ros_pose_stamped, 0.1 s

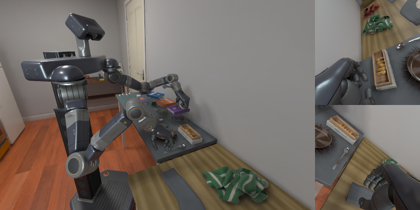R 481 -234 138, 0 -2 -100, 88 47 -1, 28, tips 15 26 124, 21 68 125, 4 69 125, -12 69 121, -28 71 110. L 583 171 149, 1 0 -100, -74 67 -1, 6, tips 17 -32 106, 18 -63 108, 6 -43 74, -10 -40 66, -21 -39 59. Base. Camera 531 -767 559, -12 92 -37, 99 13 1
right_pose: {position: {x: 0.4807, y: -0.2342, z: 0.1379}, orientation: {x: 0.515, y: 0.857, z: -0.009, w: 0.003}}
right_gripper: {position: 0.0280}
right_thumb: {thumb_x: 0.0150, thumb_y: 0.0255, thumb_z: 0.1244}
right_index: {index_x: 0.0206, index_y: 0.0685, index_z: 0.1254}
right_middle: {middle_x: 0.0035, middle_y: 0.0686, middle_z: 0.1255}
right_ring: {ring_x: -0.0124, ring_y: 0.0690, ring_z: 0.1215}
right_little: {little_x: -0.0276, little_y: 0.0712, little_z: 0.1096}
left_pose: {position: {x: 0.5834, y: 0.1711, z: 0.1490}, orientation: {x: -0.408, y: 0.913, z: -0.003, w: 0.002}}
left_gripper: {position: 0.0064}
left_thumb: {thumb_x: 0.0174, thumb_y: -0.0316, thumb_z: 0.1062}
left_index: {index_x: 0.0181, index_y: -0.0628, index_z: 0.1081}
left_middle: {middle_x: 0.0062, middle_y: -0.0432, middle_z: 0.0738}
left_ring: {ring_x: -0.0095, ring_y: -0.0400, ring_z: 0.0660}
left_little: {little_x: -0.0213, little_y: -0.0387, little_z: 0.0592}
base: {forward: 0.0000, left: 0.0000, turn_left: 0.000}

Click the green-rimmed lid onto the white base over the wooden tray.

right_pose: {position: {x: 0.4716, y: -0.1819, z: 0.1293}, orientation: {x: 0.423, y: 0.906, z: -0.006, w: 0.001}}
right_gripper: {position: 0.0283}
right_thumb: {thumb_x: 0.0151, thumb_y: 0.0253, thumb_z: 0.1244}
right_index: {index_x: 0.0206, index_y: 0.0677, index_z: 0.1254}
right_middle: {middle_x: 0.0035, middle_y: 0.0688, middle_z: 0.1255}
right_ring: {ring_x: -0.0126, ring_y: 0.0697, ring_z: 0.1216}
right_little: {little_x: -0.0276, little_y: 0.0711, little_z: 0.1096}
left_pose: {position: {x: 0.5580, y: 0.2018, z: 0.1834}, orientation: {x: -0.474, y: 0.880, z: 0.002, w: -0.002}}
left_gripper: {position: 0.0065}
left_thumb: {thumb_x: 0.0174, thumb_y: -0.0315, thumb_z: 0.1063}
left_index: {index_x: 0.0181, index_y: -0.0629, index_z: 0.1081}
left_middle: {middle_x: 0.0061, middle_y: -0.0432, middle_z: 0.0740}
left_ring: {ring_x: -0.0096, ring_y: -0.0400, ring_z: 0.0662}
left_little: {little_x: -0.0204, little_y: -0.0380, little_z: 0.0584}
